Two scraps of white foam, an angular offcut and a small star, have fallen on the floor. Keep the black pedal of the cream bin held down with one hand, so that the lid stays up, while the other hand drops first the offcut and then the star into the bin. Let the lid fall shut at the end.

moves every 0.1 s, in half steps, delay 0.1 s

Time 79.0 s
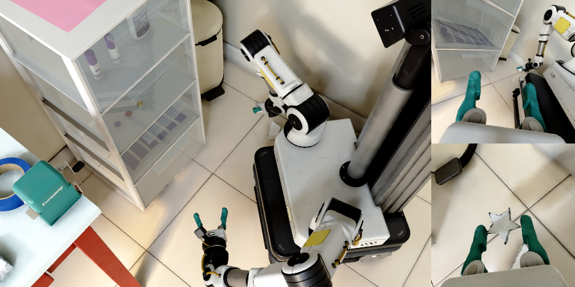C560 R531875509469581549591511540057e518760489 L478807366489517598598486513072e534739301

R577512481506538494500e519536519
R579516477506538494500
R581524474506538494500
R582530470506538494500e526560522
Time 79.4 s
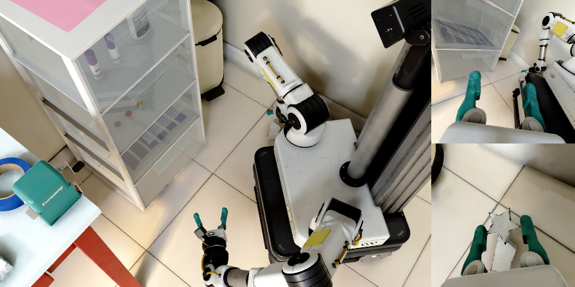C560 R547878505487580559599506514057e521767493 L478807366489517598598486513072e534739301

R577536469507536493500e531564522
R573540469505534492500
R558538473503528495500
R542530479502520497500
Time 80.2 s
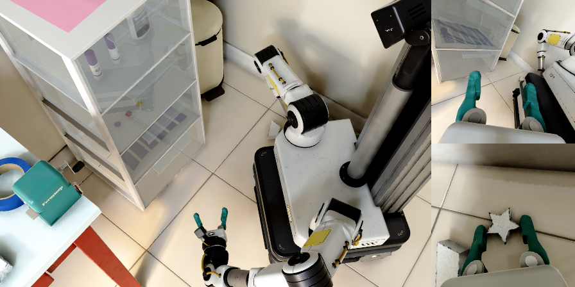C560 R570890496514577563598500478057e530787498 L478807366489517598598486513072e534739301

R498500499
hold
hold
hold
R486478510495504504500e502460504
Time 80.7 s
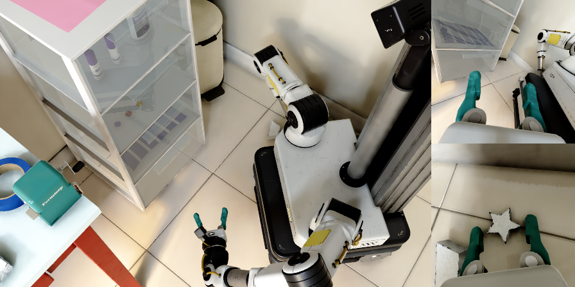C560 R569890496514577562598499478072e530787498 L478807366489517598598486513072e534739301

R471456519491510506500e498418503 Le498500499
R450442530488518511500e492382495
R432440535489524514500e490372482
R413448539494530517500e486390470
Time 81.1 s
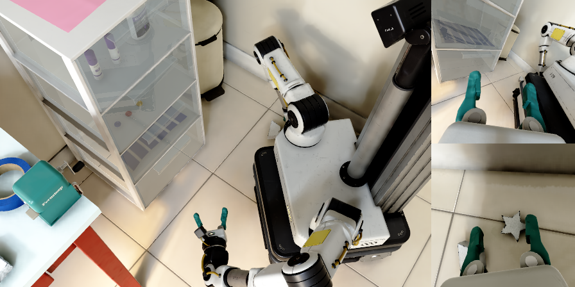C560 R564883500515580557596502472072e529773498 L478807366489517598598486513072e534739301

R404464538500532519500e475420465
R396480535507532519500e463456464
R391494532514532516500e454482468
R389506528516530515500e452506471
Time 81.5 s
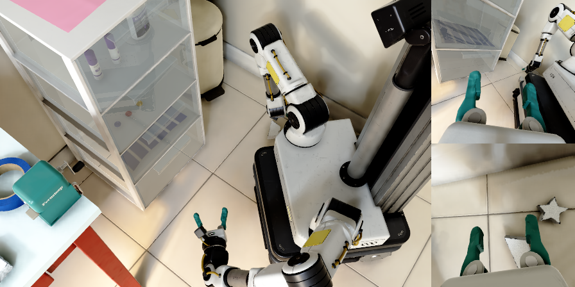C560 R545875507517583553586514452072e524755491 L478807366489517598598486513072e534739301

R389510524519528519492e456520476
R395514522521524523500e463528483
R403514521524518525486e470534490
R413514520525512528500e479538496
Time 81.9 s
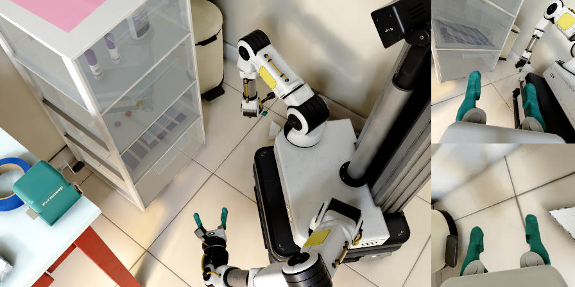C560 R522877513518578560572531438072e515758486 L478807366489517598598486513072e534739301

R423510517524508532481
R431508518523506534500
R440506516523502534494
R445506515523500534500
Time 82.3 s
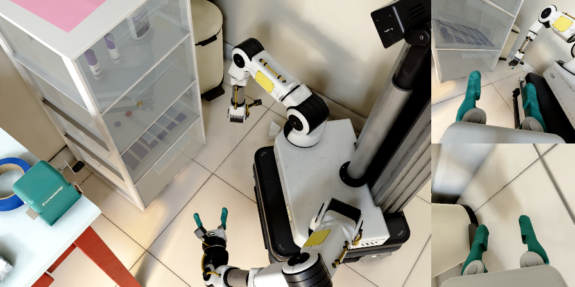C560 R506880517508570571558555440053e511766485 L478807366489517598598486513072e534739301

R451506513523498534495
R456504512523498534500e498544503
R457502511522498536494
R460500510522496536500
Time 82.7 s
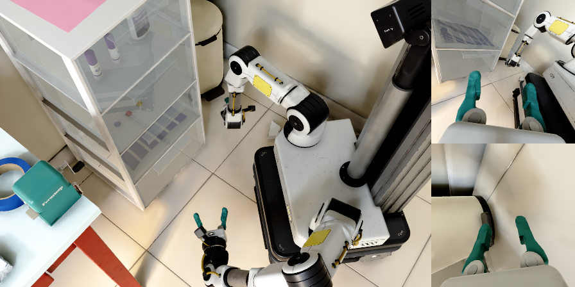C560 R495881519493557582542576450042e509774485 L478807366489517598598486513072e534739301

R463500509520494535500
R466500509520494535500
R468500508520494532500
R474500507517496525500
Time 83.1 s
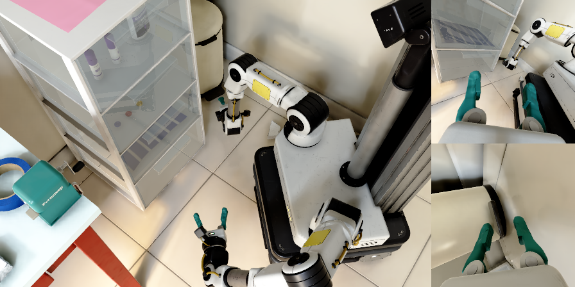C560 R486882522478539589519591464036e508785483 L478807366489517598598486513072e534739301

R482498505513496520500
R492498502
R497498501502498504500
hold
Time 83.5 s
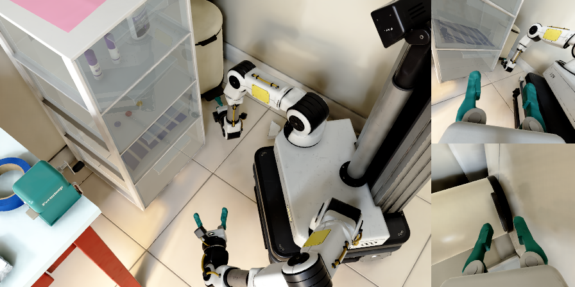C560 R483882523472530591509595471036e507788482 L478807366489517598598486513072e534739301

hold
R494500520
R489502538
R486504548
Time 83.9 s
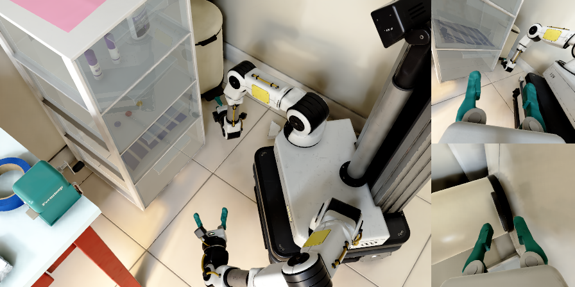C560 R482882524472529591509596472036e508789482 L478807366489517598598486513072e534739301

R486504548e512510510
R487504546
R488502540
R492498523
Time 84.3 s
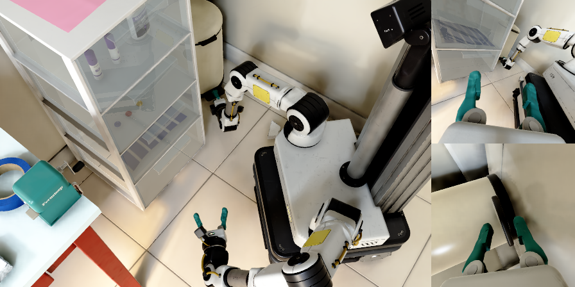C560 R479883534472529591509596472036e510791484 L478807366489517598598486513072e534739301

R497498508
hold
R500498500500500500464
hold
hold
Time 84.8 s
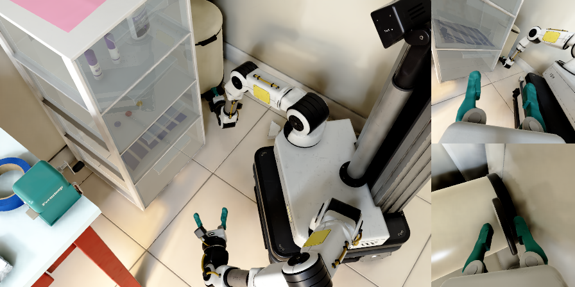C560 R478883537472530591509596472036e510791484 L478807366489517598598486513072e534739301

hold
hold
hold
hold
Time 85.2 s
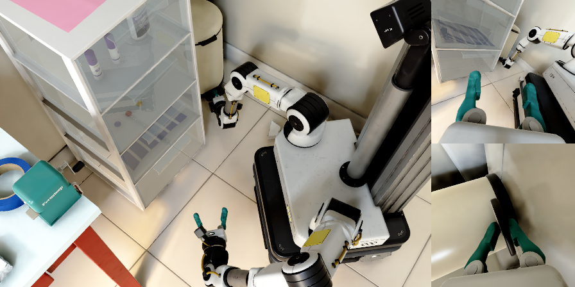C560 R478884537472529591509596472010e510792484 L478807366489517598598486513072e534739301

hold
R507494493
R515494484
R525494469500504500500
R532494459497506501500
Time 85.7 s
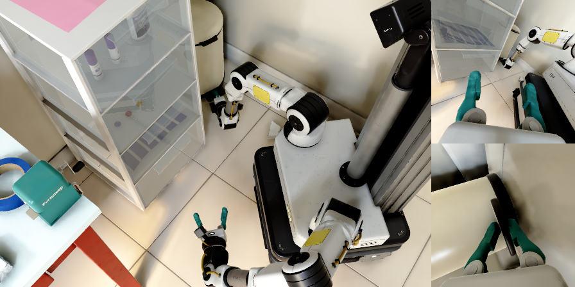C560 R480884536471529591509596473010e510792484 L478807366489517598598486513072e534739301

R535494453497508501500
R534494451497510501500
R532494447498512499500e498496499
R529494447498512499500e500498500
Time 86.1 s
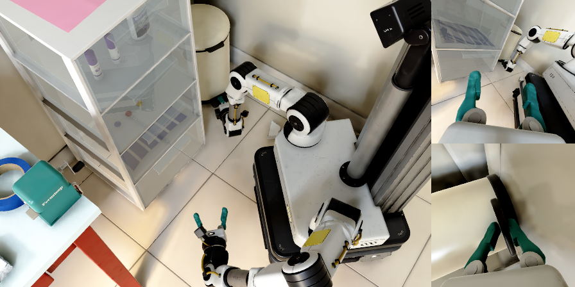C560 R486884527475528593508596473010e509791483 L478807366489517598598486513072e534739301

R528494446497512501500e500500500
R526496445497512501500
R524496444497514501500
R520496444497514501500
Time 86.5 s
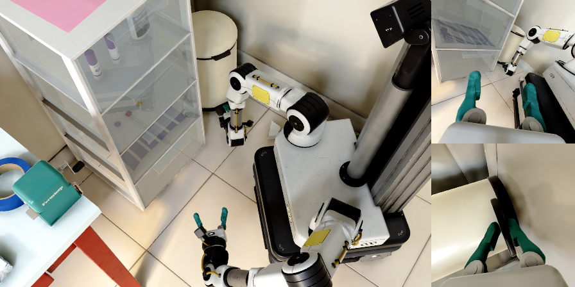C560 R492884515482528594506596472010e508792482 L478807366489517598598486513072e534739301

R517496444497512501500
R514496449497512501500
R512496460497510501500
R507496471
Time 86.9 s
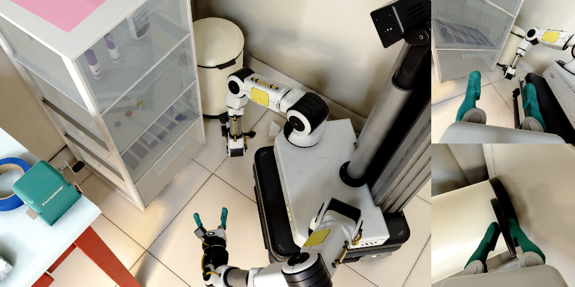C560 R495884504490528596503596472010e507794480 L478807366489517598598486513072e534739301

R503494485496504500500
hold
hold
hold
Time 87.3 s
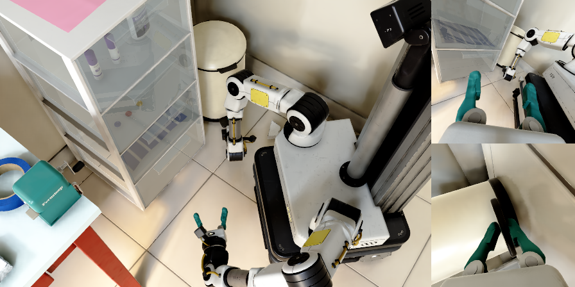C560 R496884501493528596503596472010e506795479 L478807366489517598598486513072e534739301

hold
R501496498e478486479
Re458480454
R499494497e455474447
Re463482450
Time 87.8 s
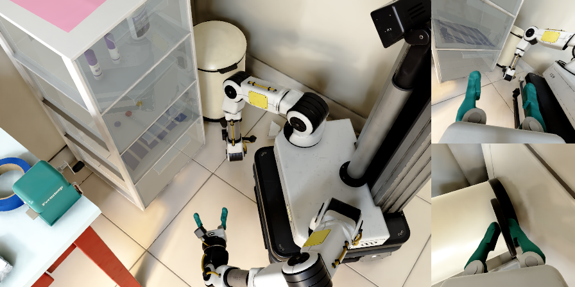C560 R496884501493529596502596472010e502793474 L478807366489517598598486514072e534739301

hold
hold
hold
R503494481499504502500
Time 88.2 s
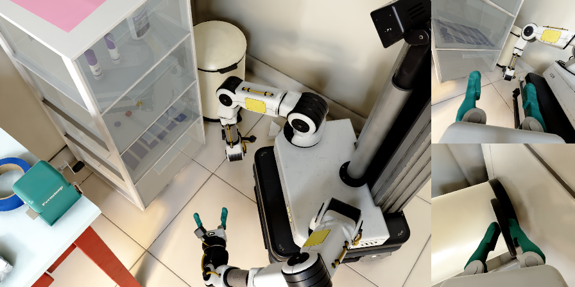C560 R496884501494529596502596471010e498792468 L478807366489517598598486513072e534739301

R506494461499508502500
R509494449497512501500
R509494449497512501500
R509496449497512501500
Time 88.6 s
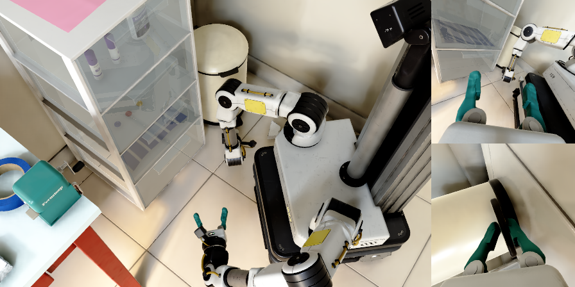C560 R497884495498528596501596472010e497793466 L478807366489517598598486513072e534739301

R509496449497514501500
R507496457497512501500
R505494467497510501500
hold
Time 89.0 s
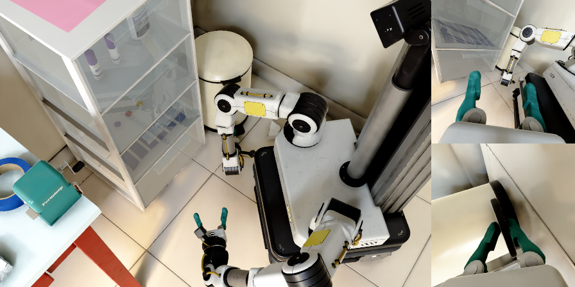C560 R499884485506528596499596472010e496795463 L478807366489517598598486513072e534739301

R503496492
hold
hold
hold
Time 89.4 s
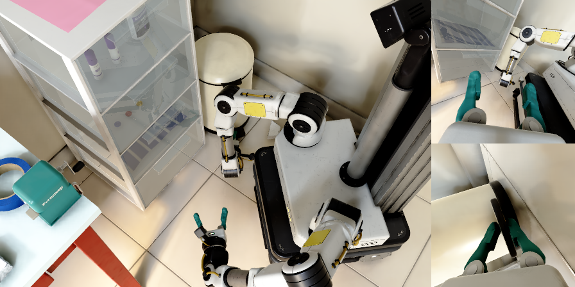C560 R499884483508528596498596472010e495796462 L478807366489517598598486513072e534739301

R499494497497502501522
hold
hold
hold
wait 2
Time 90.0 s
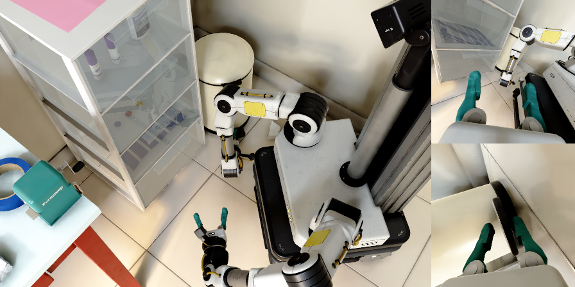C560 R499883482508529595498596471032e495795462 L478807366489517598598486513072e534739301

R499500494494498501500
R499500480490496501500
R496498469486494500500
R496498462483492501500
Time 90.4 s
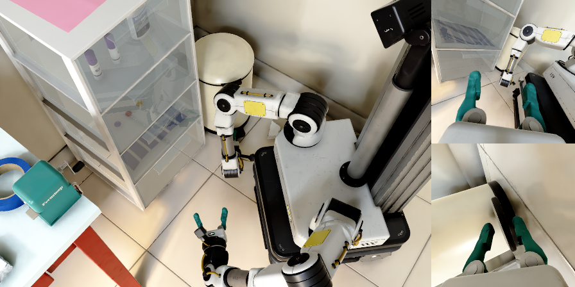C560 R499883480507533594498594467032e495794462 L478807366489517598598486513072e534739301

R498498463484492502500
R498498470487494501500
R491498480487494501500
R482498491486490500500
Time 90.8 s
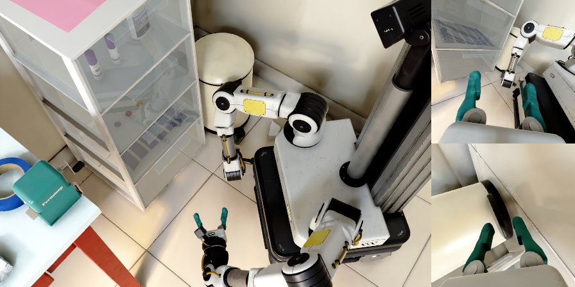C560 R498883473502543590500590457032e494791462 L478807366489517598598486513072e534739301

R474496500481484500500
R467496503476478501500e505458522
R464494500474474500500e509456527 L502500508496502500492
R465492499474470500500 L500506522488506500500
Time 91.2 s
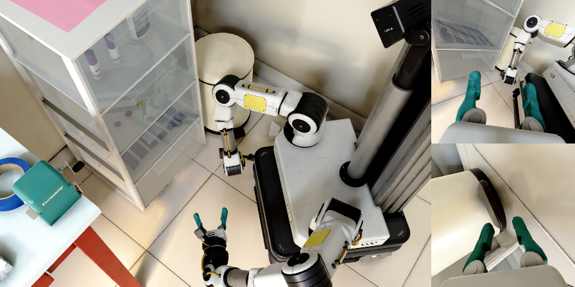C560 R493883473491555583506583445032e494785464 L478807366489518598598486513072e534739301

R469494499475470498500 L499514538479510499484
R472492499475468498500 L498520551471512498500
R478492498476468496500 L499526561466514497478
R482492498477468495500 L500528567464516496500
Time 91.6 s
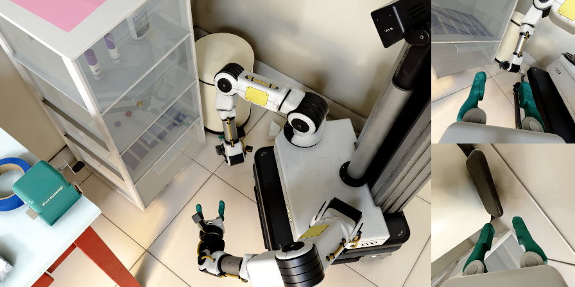C560 R486881472473571566523571433032e497772469 L478811377498536593599486507048e529735309

R489492498478468493500 L499532571464514496492
R494492498479466491500 L499534578463514498500
R500490500480466490506e525458524 L501540584462514499492
R507490500482466488500e526462522 L502544589465514499500
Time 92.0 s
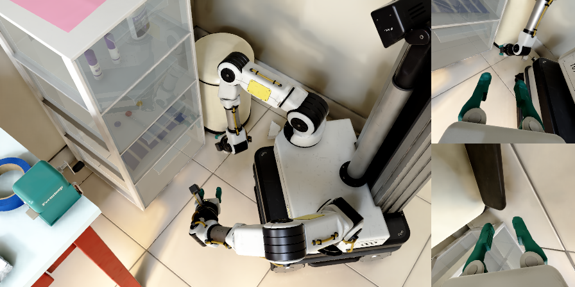C560 R484880472465581547543559431032e501764473 L478819393509558581599485500032e521733324

R517488499484468485512e525460516 L502548592469514499492
R526488500486468481500e522460510 L505550596471512500500e463514598
R534488503489470476515e519460503 L506552594475508503492e471516607
R546486506494474472500 L508554594481506504500e478522605
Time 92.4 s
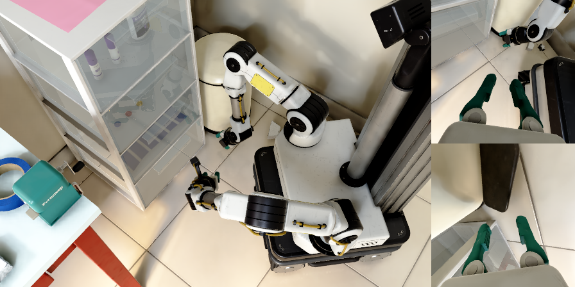C560 R488878472466588532562547437048e504758475 L478829410516571568598483494020e514735337

R557486508498476470506 L512556591485506505493e482530598
R564488511502480468500 L515558591490504505500e486536591
R571490515506484466506 L516558589493502507491e488542578
R577490517509486463500 L521560590496500507500
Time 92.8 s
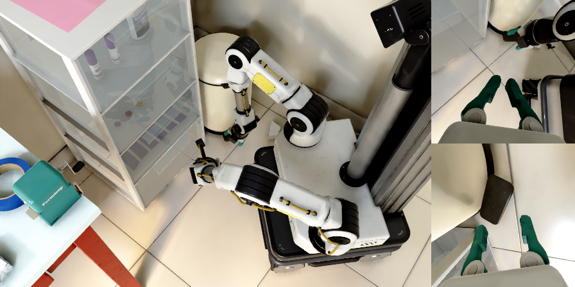C560 R500876473481594527580531449060e506750473 L481841429517578560599485492004e510741358

R580492521514490464505 L523562586500498507500
R585494524518492464500 L528562585503498509500
R590496527521494464505e464524453 L533562586506498509500
R592500531523494465500 L536560585511498509500
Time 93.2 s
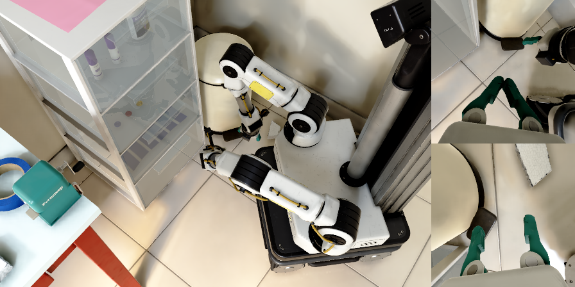C560 R517875478503594535589513457071e501749464 L486854447513579560599490491000e508753371

R594508535524490470500 L538556582512498510500
R595514538525486476500 L538552577517498511500
R584518536522484481500e480584509 L538542567518498509500
R563520529516484489500 L530532550516498508500
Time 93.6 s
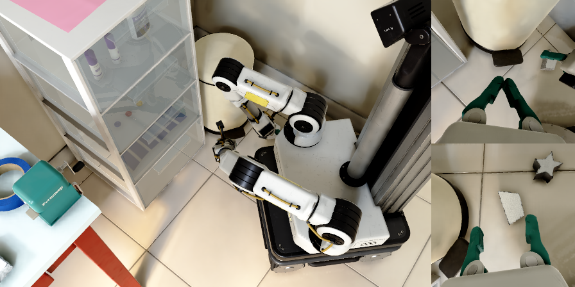C560 R536877484517585549594501466072e495760460 L494865464509574567600497491000e507768378

R537514519510488495500 L518518531511498505500
R518506509 L507508514
L501500503
hold
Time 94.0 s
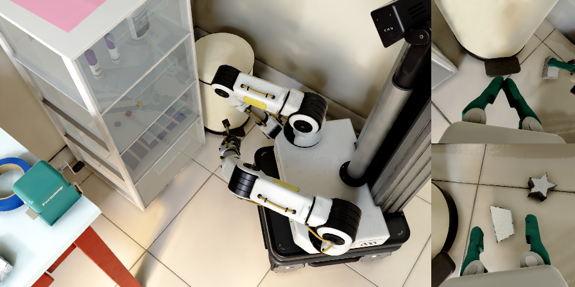C560 R543880488516582555596500472072e494771462 L497869470506570571600500492000e506778378

hold
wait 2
L500496500
hold
hold
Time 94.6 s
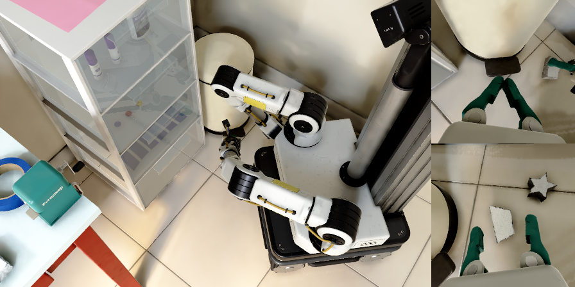C560 R543880488516582555596500472072e494771462 L497869470506570572600500492000e505778377

hold
R496512502 L499512521502494501500
R494528506 L498528539504486500500
R495536508500498500500 L501538550504484500500
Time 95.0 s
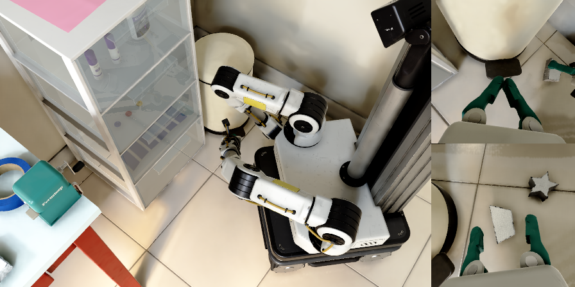C560 R543882488516582555596500472072e494772462 L497870473504569572600500495000e506780378

R499536509 L498536547504484500500
R502532508 L501528532504488500500
R503528507e506526513 L500520514
R502516504 L498516506502496501500
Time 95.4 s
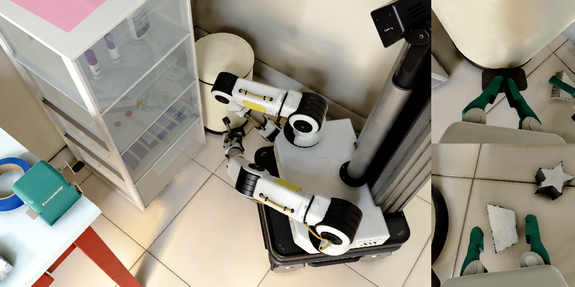C560 R542889490516582555596499473072e493779463 L497878480497567574600500504000e511791384

L501516503
L500516500
L500518500
L500520500
